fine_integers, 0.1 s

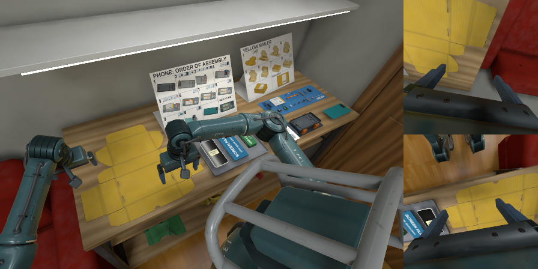R 415 35 149, 0 0 -100, 0 100 0, 110. L 573 338 167, 34 0 -94, 0 100 0, 110. Base. Camera 64 186 792, 55 -36 -75, -48 -87 6
41518,3477,14898,8,31413,-1,11000,57344,33832,16669,0,27922,-64,11000,0,0,0

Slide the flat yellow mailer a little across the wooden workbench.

41334,2390,14867,2365,32626,845,7000,57805,33811,14918,-1,27919,-69,7000,5,-8,0
